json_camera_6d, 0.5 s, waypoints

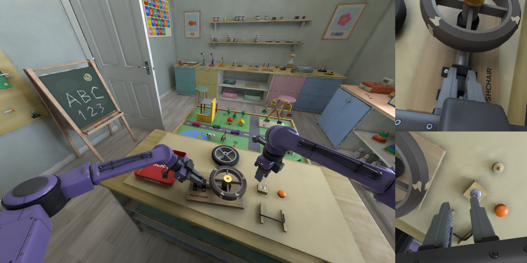R 269 186 554, 0 80 60, 86 -31 41, 28. L 10 221 600, 72 61 33, -15 60 -79, 15. Base. Camera 602, 0 -80 -60
{"right": {"position": [0.269, 0.186, 0.554], "rotation": [-0.517, -0.520, 0.680, 0.856, -0.310, 0.415], "gripper": 0.028}, "left": {"position": [0.010, 0.221, 0.600], "rotation": [0.675, -0.519, -0.524, -0.151, 0.598, -0.787], "gripper": 0.015}, "base": [0.000, 0.000, 0.000]}

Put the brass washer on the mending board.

{"right": {"position": [0.149, 0.146, 0.525], "rotation": [-0.496, -0.521, 0.695, 0.868, -0.295, 0.399], "gripper": 0.050}, "left": {"position": [0.010, 0.231, 0.605], "rotation": [0.687, -0.513, -0.516, -0.151, 0.593, -0.791], "gripper": 0.014}, "base": [0.000, 0.000, 0.000]}
